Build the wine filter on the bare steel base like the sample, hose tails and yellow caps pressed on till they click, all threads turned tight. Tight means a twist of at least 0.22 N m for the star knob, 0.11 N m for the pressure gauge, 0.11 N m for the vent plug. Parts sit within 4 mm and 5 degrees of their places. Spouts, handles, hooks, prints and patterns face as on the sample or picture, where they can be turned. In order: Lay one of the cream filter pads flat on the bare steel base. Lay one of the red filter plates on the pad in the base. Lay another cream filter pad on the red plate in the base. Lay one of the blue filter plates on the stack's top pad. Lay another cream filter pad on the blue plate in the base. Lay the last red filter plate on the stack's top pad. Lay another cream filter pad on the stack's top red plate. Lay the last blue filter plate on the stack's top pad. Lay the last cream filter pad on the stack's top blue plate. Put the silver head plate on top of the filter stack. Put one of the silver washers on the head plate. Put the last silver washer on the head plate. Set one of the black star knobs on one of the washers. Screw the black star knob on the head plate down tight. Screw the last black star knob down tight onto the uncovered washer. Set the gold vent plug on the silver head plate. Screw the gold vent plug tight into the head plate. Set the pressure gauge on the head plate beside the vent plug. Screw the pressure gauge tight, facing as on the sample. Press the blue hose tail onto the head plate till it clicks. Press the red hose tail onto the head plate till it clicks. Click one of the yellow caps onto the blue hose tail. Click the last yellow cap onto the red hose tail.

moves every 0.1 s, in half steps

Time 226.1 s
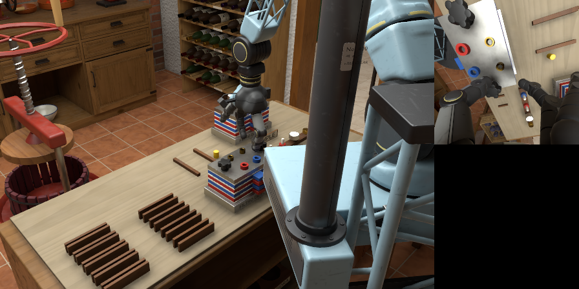C531 R520664532500600500459500591056t500456677i530624657m500535678r470623659e553494487

R489500541500488502500t500506499
R509500541500488500500t500507499
R524502538502486500500t500506499
R535500524502486500500
R540500509500486500500
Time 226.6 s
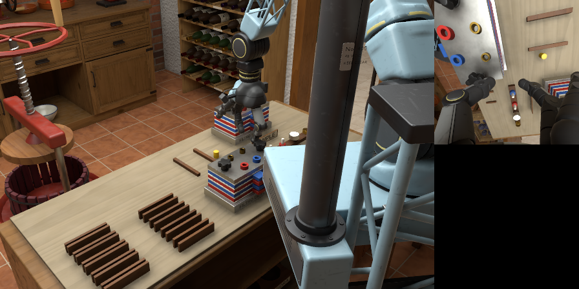C531 R522664541500600501449499586047t500465675i530624657m500535678r470623659e558497491

R541500493500488500500
R535502478500488500500t500498501
R526500466500488500500t500496501
R511500455500488500500t500495501
R493502449500488500500t500493502
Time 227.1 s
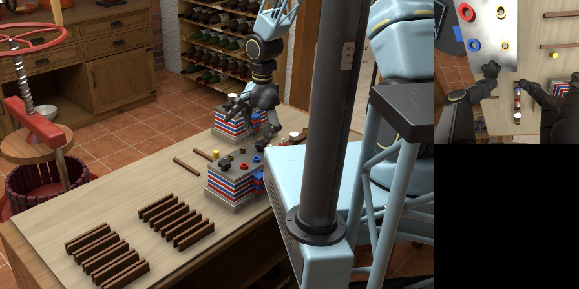C531 R530664536500600501439499579044t500468675i530624657m500535678r470623659e563494489

R475502450500488500500t500492502
R460500463500488500500t500496501
R453500479500488500500
R452500495498488500500
R455500509498490500500t500503499e491514511
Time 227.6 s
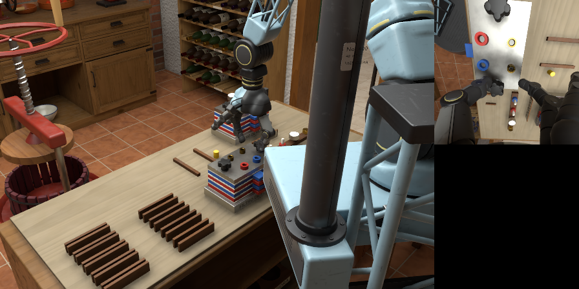C531 R521664528500600501430500571055t500457677i530624657m500535678r470623659e557494487

R462500524500490502500t500505499
R474500534502488502500t500506499
R493500542502486500500t500507499
R509502543500486500500t500506499
R524500536500488500500t500504499
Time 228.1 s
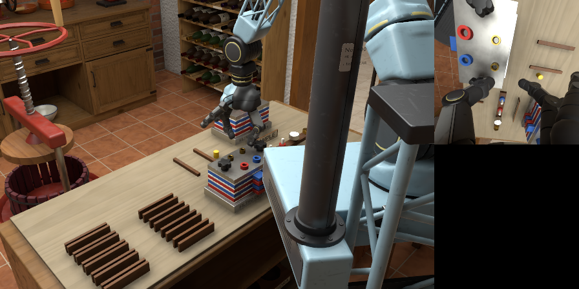C531 R516664536500600500422500563048t500464676i530624657m500535678r470623659e558498491

R533500522500488502500
R538500506500486502500t500499500
R541502493500486500500
R535502478500488500500t500495501
R526500464500488500500t500494501
